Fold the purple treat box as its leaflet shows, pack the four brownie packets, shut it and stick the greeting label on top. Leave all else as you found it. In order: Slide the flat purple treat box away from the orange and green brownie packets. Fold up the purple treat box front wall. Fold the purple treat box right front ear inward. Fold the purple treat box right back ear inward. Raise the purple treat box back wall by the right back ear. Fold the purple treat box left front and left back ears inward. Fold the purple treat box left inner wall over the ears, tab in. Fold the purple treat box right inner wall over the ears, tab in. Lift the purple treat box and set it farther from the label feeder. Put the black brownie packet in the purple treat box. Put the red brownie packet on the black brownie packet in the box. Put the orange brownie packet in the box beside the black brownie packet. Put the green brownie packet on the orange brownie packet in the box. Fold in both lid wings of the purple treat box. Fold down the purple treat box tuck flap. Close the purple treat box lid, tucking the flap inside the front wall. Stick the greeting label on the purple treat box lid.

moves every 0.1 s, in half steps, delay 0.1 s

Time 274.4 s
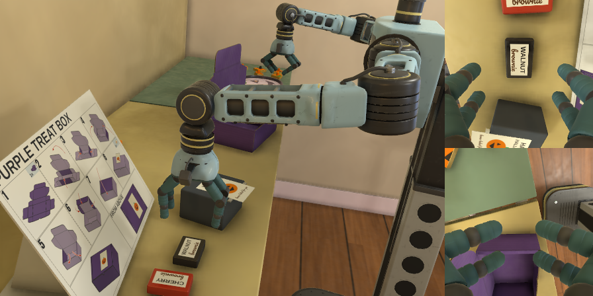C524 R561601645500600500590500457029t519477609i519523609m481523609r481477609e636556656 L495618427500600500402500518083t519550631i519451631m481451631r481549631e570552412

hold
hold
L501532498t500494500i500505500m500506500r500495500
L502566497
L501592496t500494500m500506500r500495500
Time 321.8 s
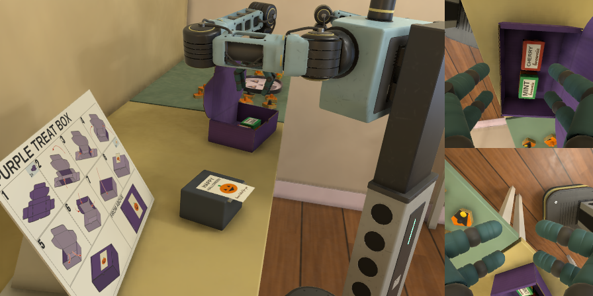C524 R595601661500600500567500426029t519477609i519523609m481523609r481477609e670556643 L533596576500600500406500535063t519540631i519460631m481460631r481539631e497554511

B477449571
B479453566
B482460556
B487470542
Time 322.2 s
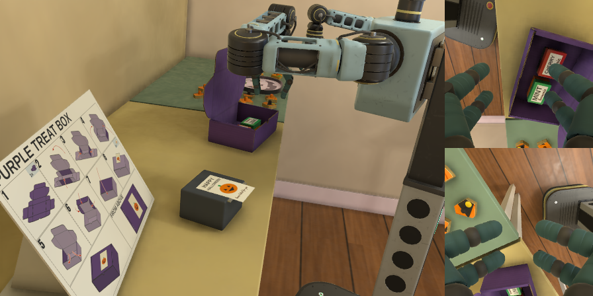C524 R591601666500600500580500440029t519477609i519523609m481523609r481477609e666556661 L546596570500600500401500516063t519540631i519460631m481460631r481539631e522554498

B492482525
hold
hold
hold
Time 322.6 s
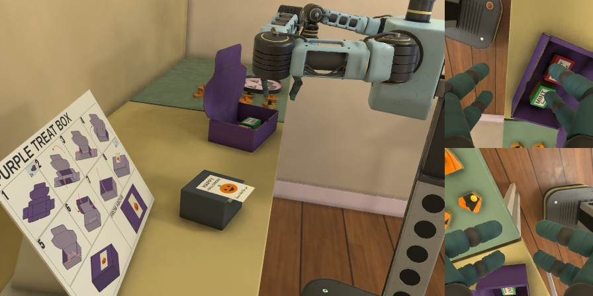C524 R587601667500600500585500447029t519477609i519523609m481523609r481477609e662556669 L551596568500600500400500508063t519540631i519460631m481460631r481539631e533554494

hold
hold
hold
hold
